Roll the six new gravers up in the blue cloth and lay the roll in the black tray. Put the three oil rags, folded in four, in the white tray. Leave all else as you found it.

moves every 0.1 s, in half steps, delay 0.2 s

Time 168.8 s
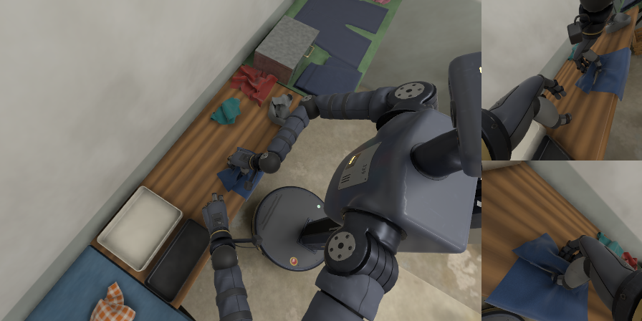C567 R511711324500600500416500555040t515520625i521575625m504573626r488568622l472570609e580669376 L493692281492594533522534409039t515480625i524426626m506426625r490460566l479460559e520619174

hold
hold
hold
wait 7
L503500497505498502500t500502500i500498500m500499500
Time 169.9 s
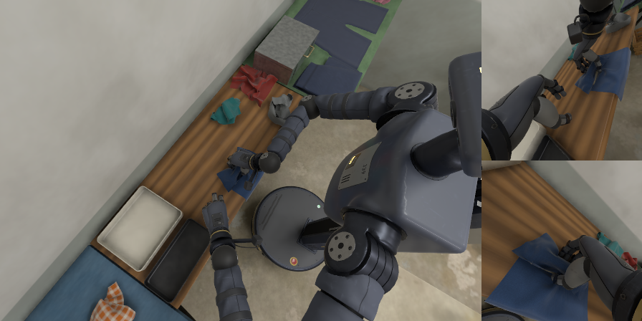C567 R511711324500600500416500555040t515520625i521575625m504573626r488568622l472570609e580669376 L493692281492594533522534409039t515480625i524426626m506426625r490460566l479460559e520619174

R502500499t499500500i501500500m500501500r500502500l500503500 L511502495507498501500
Rt500497500i500503500m500504500r500508500l500508500 L512502497504500500500
Rt500494500i500505500m500506500r500511500l501510500 L506500499
Ri500505500m500506500r500510500l501508500
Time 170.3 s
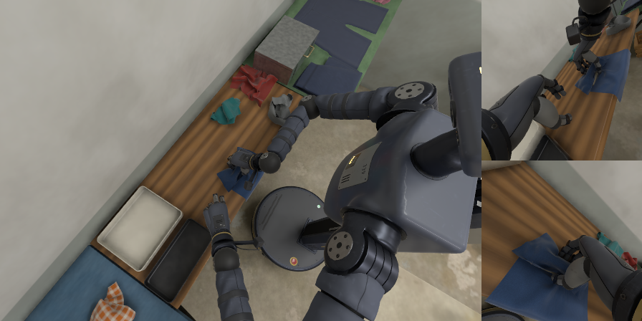C567 R511711324500600500416500555041t515519625i521576625m504575626r488571622l472573609e580669376 L495692280491593536522537410042t515482625i524424626m506425625r490460566l479460559e521618174

Rl500506500e502500499 Le507508497
Ri500501500m500501500e497494503 Le507510497
Le507510497
Le507508497
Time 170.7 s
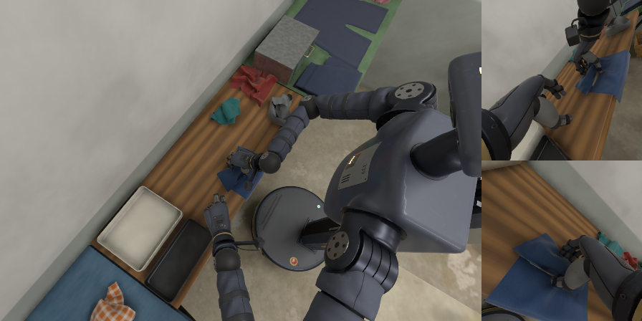C567 R511711324500600500416500555052t515514625i521580625m504581626r488580622l473582609e579669377 L495693280491593536523537410042t515482625i524424626m506425625r490460566l479460559e521619174

Le507508497
Le516520491
Le519526489
Le527536486
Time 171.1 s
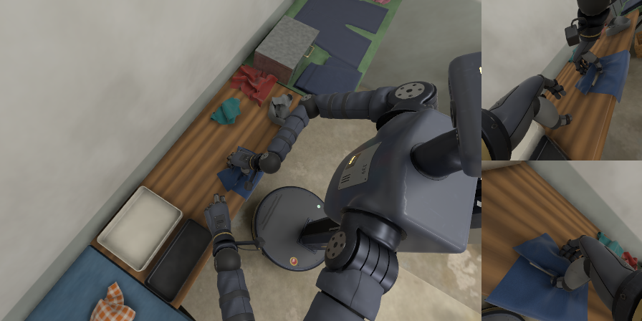C567 R511711324500600500416500555052t515513625i521580625m504580626r488581622l472583609e579669377 L495693280491593536523538410042t515482625i524424626m506425625r490460566l479460559e521619174

Le537548484
Le548566480
Le560576478
Le566578481
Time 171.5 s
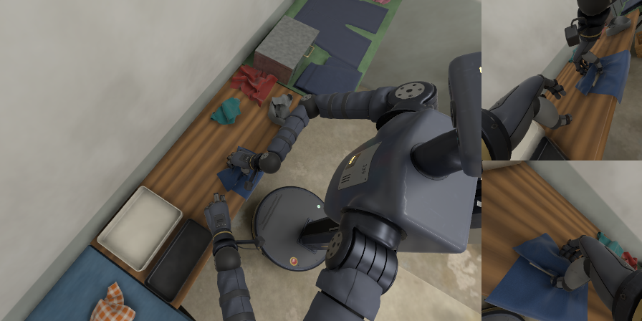C567 R511711324500600500416500555052t515513625i521580625m504580626r488581622l472583609e579669377 L495693281491593536522538410042t515482625i524424626m506425625r490460566l479460559e524624173

Le560576492
Rt500497500i500502500m500503500r500503500l500503500 L502498499503500503500t500501500i500499500m500499500e549564498
R501500502 L512502497508500503500e541532493
R502498499t500495500i500505500m500504500r500505500l501502500 L523506492512498503500t500502500i500498500m500498500e538508488
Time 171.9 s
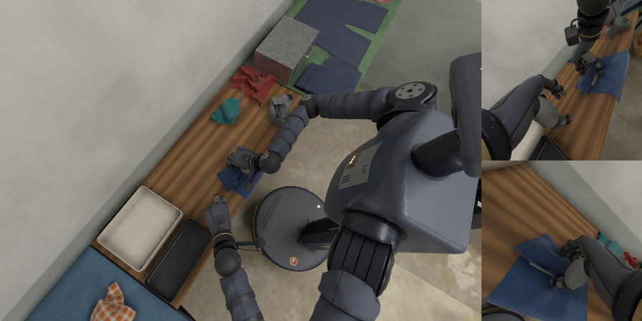C567 R511711324500600500416500555053t515513625i521581625m504581626r488581622l472584609e579669377 L495692280491592538522539411043t515482625i524424626m506425625r490460566l479460559e537640170

R504496498t500497500l500502500 L526506489517498504500m500498500e548514490
R506490498501498502500l500502500 L528508488517498504500t501503500i500498500m500497500
R506474499503494503500 L530508489518498506500m500498500
R509458501505490507500 L531508491518498506500t500503500i500498500m500498500
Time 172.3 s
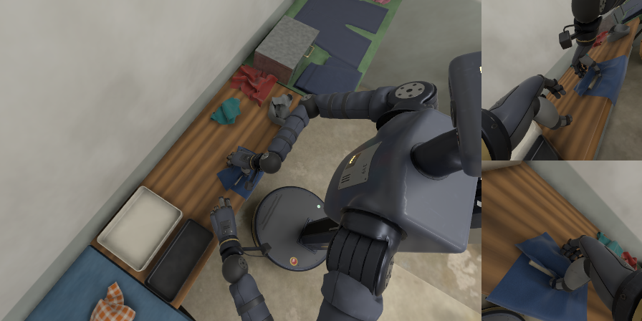C567 R512710324499600500416499554062t515509625i521585625m504585626r488586622l472587609e579668377 L501694278488587547523549416047t515484625i524422626m506422625r490460566l479460559e549645168

R514448503505484511500 L529510492519498505500
R517450504507480512500 L530512494519498505500t500502500i500497500m500498500
R517464504508482514500 L529512496518498506500
R519480505506482515500i500499500r500499500e515486530 L524512496516498506500t500502500m500498500
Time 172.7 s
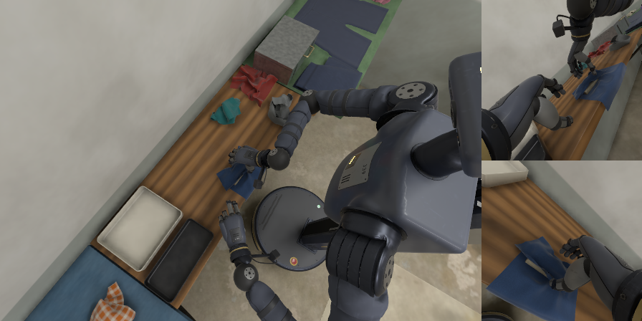C567 R514699325492600504411491544062t515509625i521586625m504585626r488586622l472588609e580665382 L507695277483579560522562425052t515487625i524420626m506420625r490460566l479460559e573659175

R522494506506484515500e522490532 L519512498515498504500
R527500506507484517500t500501500l500499500e530494530 L518512501514498503500
R533504506506484519500e538498532 L517512504515498504500
R538504508505484522500t500502500i500499500m500499500 L517516504515498504500
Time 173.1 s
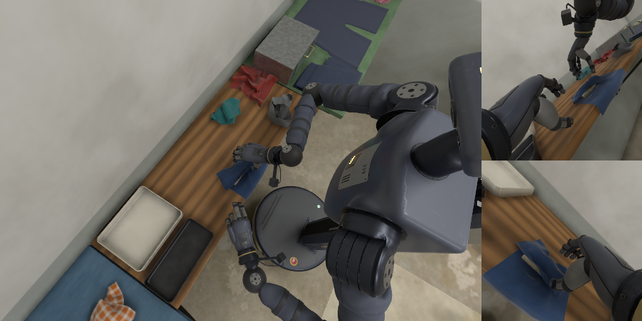C567 R518697326479597508408477531061t515509625i521585625m504585626r488585622l472587609e585663389 L512698277479570568520571433055t515488625i524418626m506418625r490460566l479460559e588667184

R541504509505484522500t500506500i500497500m500498500 L516518506514498503500
R543504510505484522500t500501500i500499500m500499500r500499500 L517518508512498503500
R543506510506486524500 L517520508513498505500
R546506511505486526500l500499500 L517522508515498504500
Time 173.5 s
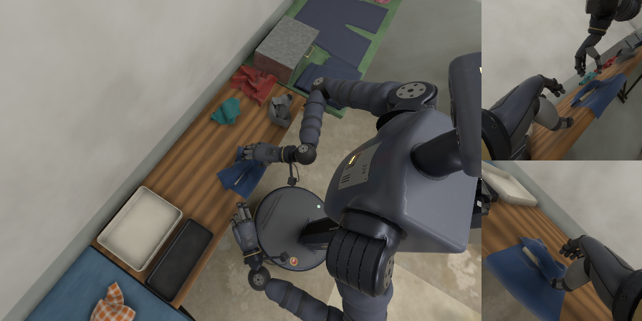C567 R527697328461592508410461519056t515512625i521583625m504583626r488585622l472587609e596663396 L516701278476561575519579442055t515488625i524418626m506418625r490460566l479460559e596672193

R546508511505486526500e561490530 L517524510515498504500e519514533
R545508509502486525500i500499500m500499500r500499500 L517524510515498504500e511510526
R543508508502486525500 L515526511513498505500e510512528
R541510509503486527500t500502500r500499500l500499500 L515526511512498503500
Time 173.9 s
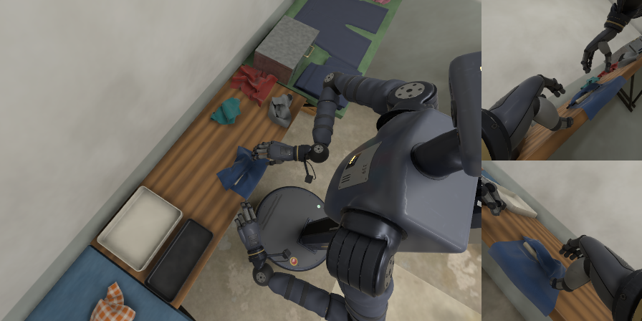C567 R536698330443582505418443508058t515511625i521583625m504583626r488584622l472586609e609661402 L519706281472551581517586452055t515488625i524418626m506418625r490460566l479460559e601675201

R537510510501488528500t500501500 L516524513512498503500
R534512507500490526500 L516522513511498504500
R533518506500490526500 L514522513511500504500
R530526504500490530500 L514522513510500502500
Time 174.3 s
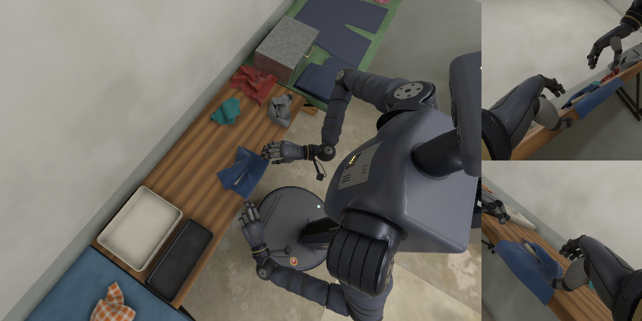C567 R544700332427569500431427500056t515511625i521582625m504583626r488583622l472585609e620660405 L523711284468542585514591460055t515488625i524418626m506418625r490460566l479460559e603678209

R528540505499490533500 L514520513507498501500
R528550505497490534500e498526481 L513516514505498502500
R528554503496490532500e489532474 L513514514505500502500
R522552501498492527500e487534471 L510510513
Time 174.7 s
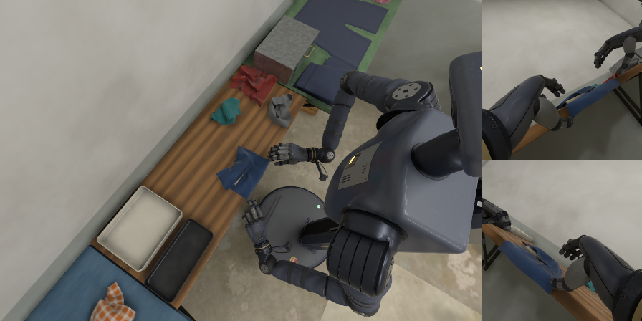C567 R551708333413549493451413496056t515511625i521582625m504583626r488583622l472585609e624664403 L526715287467536587513593466055t515488625i524418626m506418625r490460566l479460559e604680214

R513540501499496518500 L506508515
R502528499498498512500 L502506519
R482516499 L494504522
R473508498 L491502519
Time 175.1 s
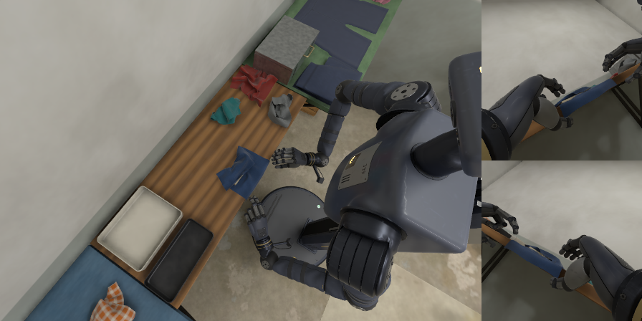C567 R553716333407534489466406496056t515511625i521582625m504583626r488583622l472585609e621670397 L527717290467535588512594468055t515488625i524418626m506418625r490460566l479460559e604681217

R482502499 L493502509500500500500
hold
hold
hold
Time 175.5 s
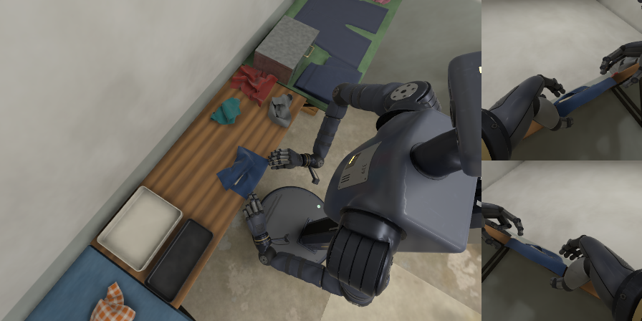C567 R550717333407534489466406496056t515511625i521582625m504583626r488583622l472585609e619671396 L526717293467535588512594468055t515488625i524418626m506418625r490460566l479460559e603683219

R498500501r500499500 L501500502
R493500499 L498500505
R488500498 L497500508
R488500498 L496500511
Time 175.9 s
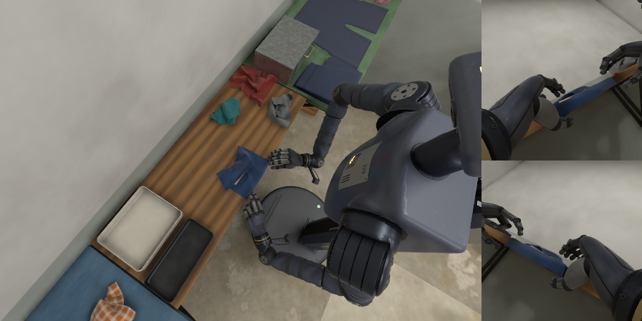C567 R549717332407534489466406496056t515512625i521582625m504583626r488583622l472585609e619671396 L526717294467535588512594468055t515488625i524418626m506418625r490460566l479460559e603683219

R490500498m500499500 L496498511
R490500498i500499500 L496498511
R488500498 L496500511
R488500498 L498500510
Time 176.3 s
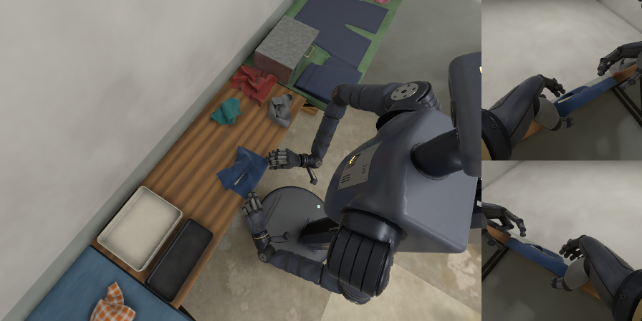C567 R547717332407534489466406496056t515512625i521582625m504582626r488583622l472585609e618671395 L525717296467535588512594468055t515488625i524418626m506418625r490460566l479460559e602683220

R488498498 L497500508
R488498498 L495500509
R488500498 L496500511e494504501
R488500498t500501500 L496498511t500499500e494502501
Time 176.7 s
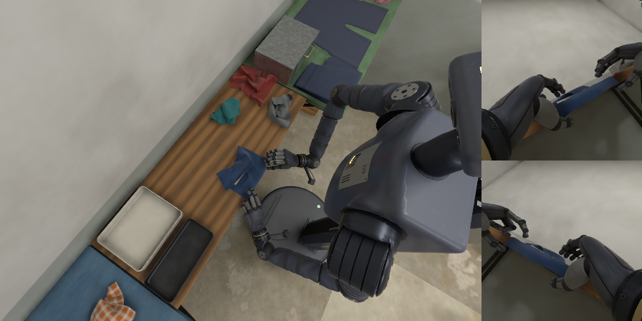C567 R544717332407534489466406496055t515512625i521582625m504582626r488583622l472585609e617671395 L524717298467535588512594468055t515488625i524418626m506418625r490460566l479460559e601684221

R490498498 L495498509e495502504
R490498498 L498500510e496504506
R488500498 L498500510e497504503
R488500498t500501500m500499500r500499500l500499500 L496498511t500499500i500501500m500501500e497502503
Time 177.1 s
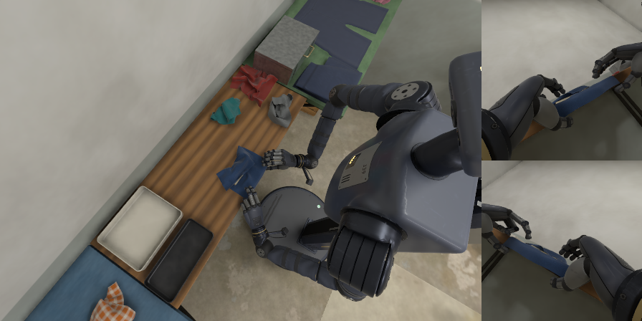C567 R542717331407534489466406496055t515512625i521582625m504582626r488583622l472585609e615672395 L523717300467535588512594468054t515488625i524418626m506418625r490460566l479460559e600685222

R493498499i500499500
R497498499r500498500l500498500 L499498503
R502498499t500505499i500497499m500498499 L502498499t500495499i500503499m500503499l500500499
R504496498t500502500i500498500r500498500l500498500 L504496498t500498500i500502500m500502500l500501500
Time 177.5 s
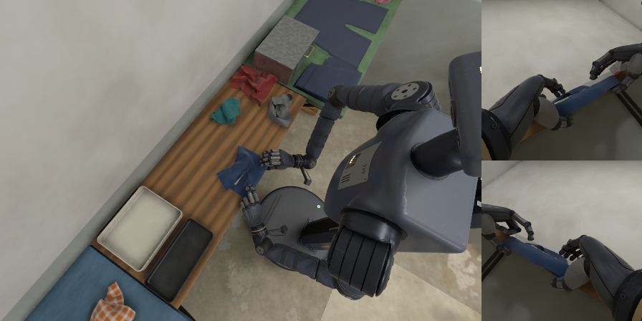C567 R540717331407534489466406496053t515513625i521581625m504581626r488582622l472583609e614672394 L522717302467535588512594468053t515487625i524419626m506419625r490460566l479460559e600685222

R506496498t500504500i500498500m500498500l500499500 L506496498t500496500i500503500m500503500
R505496496t500499500i500498500m500498500r500497500l500498500 L505496496t501500500i500500501m500499500
R507496495t500505499m500499500r500494500l500495500 L505496496t500494500i500502500m500502500
R507496497t500511499i500496500m500499500 L505496496t500489498i500505499m500504499r500500497l500499498
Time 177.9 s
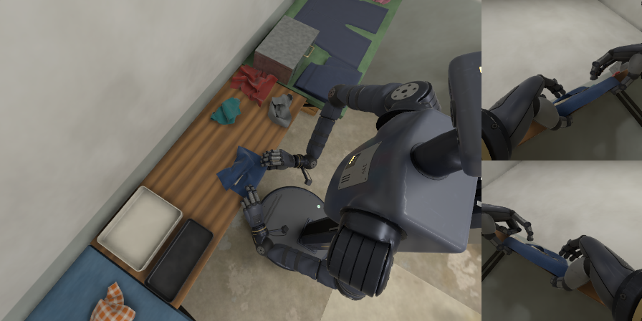C567 R541716331407534489466406496050t515514625i521578625m504579625r488579622l472581609e615672395 L523716301467535588512594468049t515486625i524422626m506422625r490460566l479461559e601685222

R506496498t501518497i500492499m500496499l500496500 L505496496t501483497i499508498m500508498l501500497
R506494498t500513498i500494499r500497500l500497500 L505494496t500489498i499505499m500505499r500500497l501500497
R506492498t500512498i500493499m500495499r500496500l500496500 L505492496t500491499i500504500m500504500r500500497l501500498
R507488497t500511498i500497500m500496500r500496500l500496500 L507488495t500489498i500504500m500504500r500500497l500500498
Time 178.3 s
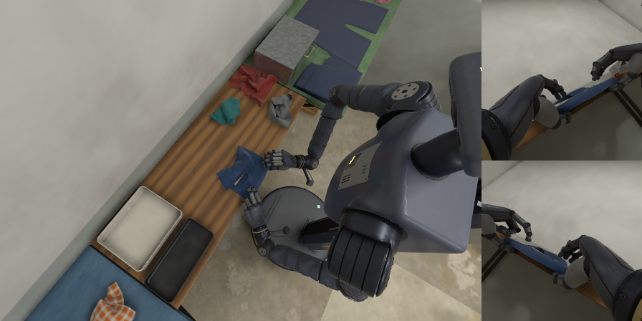C567 R542715330407534489466406496036t516522624i521571624m504575624r488574622l472576609e616672395 L524715300467535588512594467035t516478624i523429624m506428624r490460563l479461557e602684221

R508486499t501516497i500495500m500496500r500497500l500497500 L507486495t501487498i500504500m500504500r500500497l500500498
R506484499t501516497m500497500r500497500l500497500 L504486494t501486498i500504500m500504500r500499497l500499498
R503490503t501515496i500494499m500495499r500496500l500496500 L501492497t500490498i500506499m500505499l500499498
R499494503t500510497i500493498m500494499r500495500l500495500 L496494502t500491498i500507499m500506499
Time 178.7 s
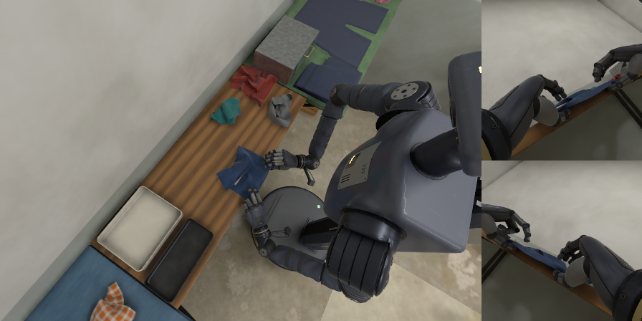C567 R543713330407534489466406496019t516534622i521566624m505571624r488569622l472571609e617671396 L525713299467534588512594468020t516467622i523433624m506432624r490460559l479461554e603683220

R498496501t498489503i500503501m499499501r499500500l501500500 Lt499509502i501498501m500499501r500501507l500501506
Rt499491504i500503502m500502502r500497500l501497500 Lm500497502r500501505l500501504
Rt499487504i500506502m500501501r500502500l500502500
Rt499489503 Lt498513503r500500502l500500502
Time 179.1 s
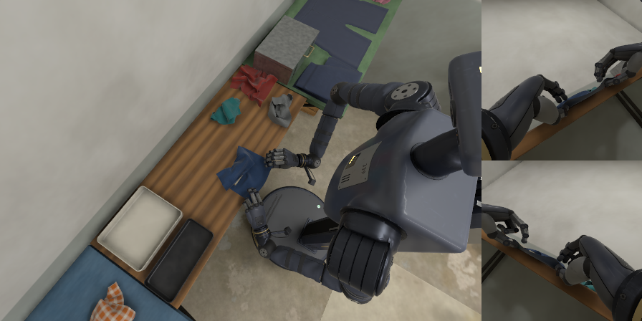C567 R543712330407534489466406496016t516536622i521565625m504568625r487566622l473568609e617670396 L525712300467534588512594468015t516464622i524434625m506434624r490460563l479461557e603683220

Rt499487502m500499500 Lt499506501
Rt499486502 Lt500501500
Rt499484503 Lr500500501
Rt499483503
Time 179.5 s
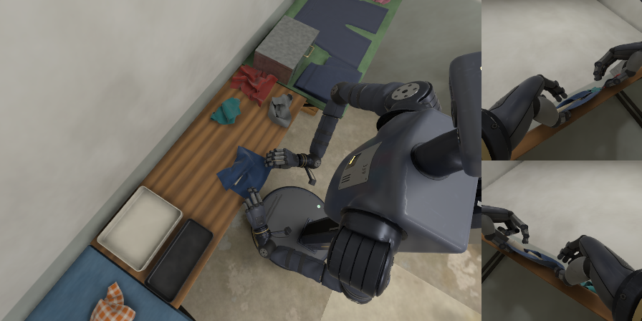C567 R543711330406534489467406496018t516534622i521568625m504567625r488568622l472570609e617670396 L525712300467535588512594468027t515475624i524433625m506433625r490460565l478461559e603683220

Rt500498501 Lt500499500
Rt500505499
hold
Rt500504499
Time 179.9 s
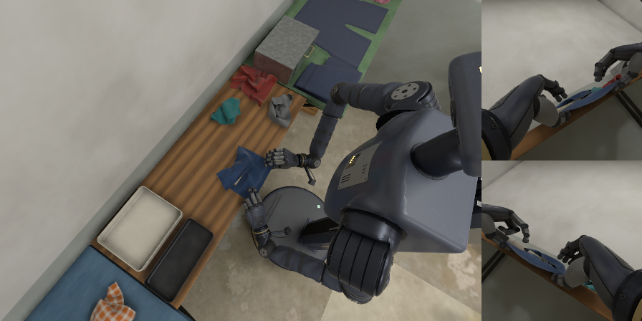C567 R543712330407534489466406496031t515522625i521568625m504567625r488568622l472570609e617670396 L525712300467535588512594468026t515474624i524433625m506433625r490460566l478461559e603683220

hold
Rt500505500i500496500m500495500r500494500l500495500 Lt500496500i500505500m500505500
R500502500
Rt500504500i500496500m500495500r500494500l500494500 L498502501i500505500m500505500
R498502501t500505500i500496500m500495500r500494500l501494500 L498502501t500496500i500505500m500505500
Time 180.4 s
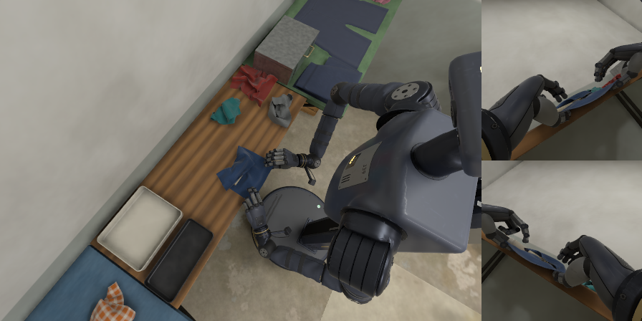C567 R543712330407534489466406496022t515528624i521565625m504564625r488563622l472566610e617670396 L525712300467535588512594468021t515472624i524436625m506436625r490460566l478461559e603683220

Ri500496500m500495500r500494500l501494500 Lt499496500i500505500m500505500
Rt499505500i500495500m500495500r500494500l500494500 Lt499496500i499505500m500505500
R498500501t499506500i500495500m500495500r500494500l500494500 Lt499495500i499505500m500505500
Rt499507499i500495500m500495500r500494500l500494500 Lt499494500i500505500m500505500
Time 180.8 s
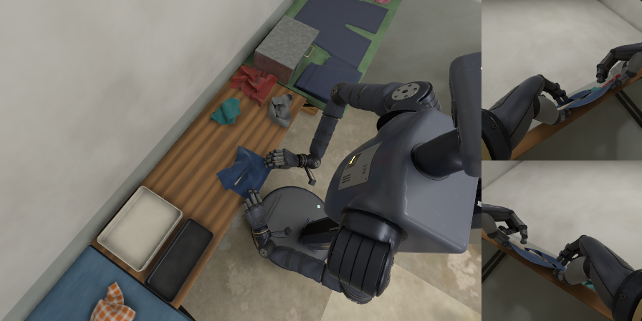C567 R543712330407534489466406496013t516531625i521560625m504558625r488556622l473559610e617670396 L525712299467535588512594467013t516470625i524442625m506442625r490460566l478461559e603683220

Rt499507499i500495500m500495500r500494499l500494500 Lt499493500i500506500m500505500
Rt499508499i500495500m500495500r500494499l500494500 Lt499492499i500506500m500505500
Ri500495500m500495500 Lt499490499i500506499m500505500
Rt499507500i500495500m500495500r500498500 Lt499490499i500505499m500505500
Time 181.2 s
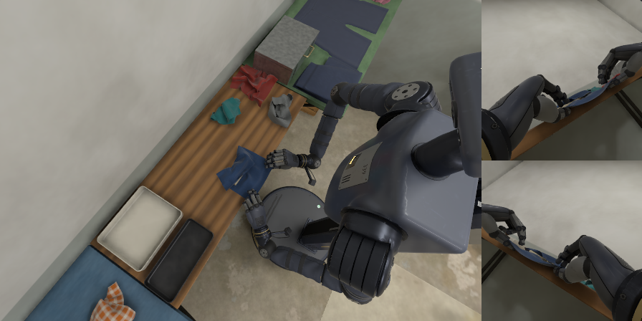C567 R544712330407534489466406496003t516536625i521554626m504552625r488549621l472551610e617670396 L525712299467535588512594467004t516467626i524448626m506448625r490460566l478461559e603683220

Rt499508500i500494499 Lt498490499m500504500
Rt499509499 Lt498489498
Rt499509498i500496499 Lt498489498
Rt500516494i499491496m500496498 Lt499486496i498504499m499504498
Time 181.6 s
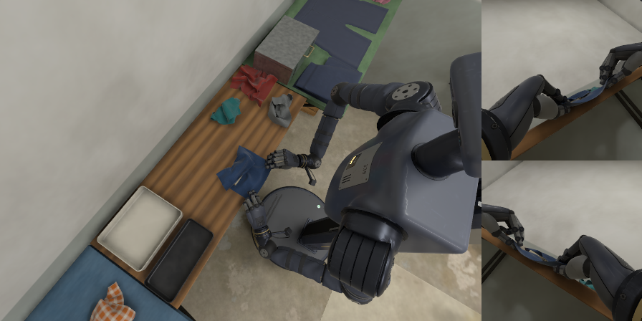C567 R544712330407534489466406496000t516538627i521551626m504548626r488547621l472549610e617670396 L525712299467535588512594467000t517464627i524452625m506453626r490460566l478461559e603683220

Rt500525491i498486495m500494497 Lt500478492i497508497m499507496r500500498l501499498
Rt501529489i498485494m500494497 Lt501471488i496511495m499510494r500500497
Ri499484493 Li496512495l501499497
Rm501495497 Lr500500497
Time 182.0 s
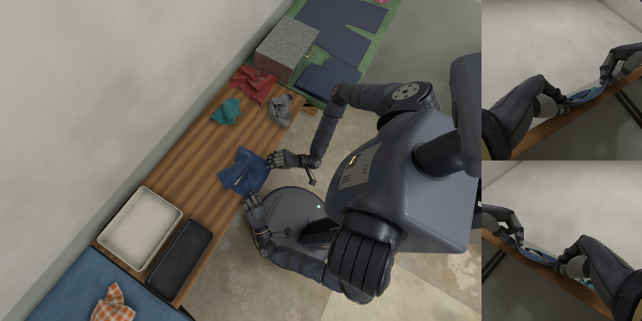C567 R544712329407534488466406496000t516540626i519552626m504546625r488547621l472549610e617670396 L525713299467535588512594467000t517462626i525452625m505455625r490460564l479460558e603683220

Lr500500497l500500498
Li494510496r500500497l500500498
Lr500500497l500500498
Lr500500497l500500498
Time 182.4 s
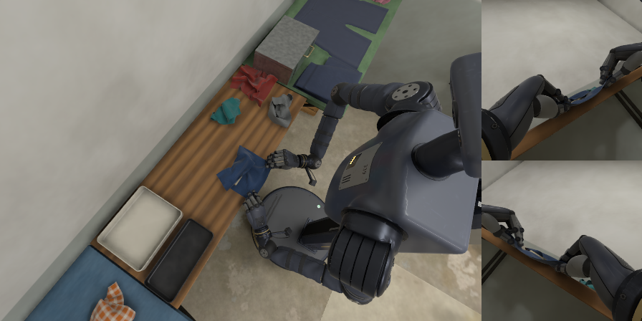C567 R544712329407534488466406496000t515541626i517553626m503546625r488547621l472549610e617670396 L525712299467535588512594467000t517461626i526453625m504457624r491460561l479460555e603683220

Ll500499498
Lr499499498l500499498
Ll500499498
hold
Lr500498499
hold
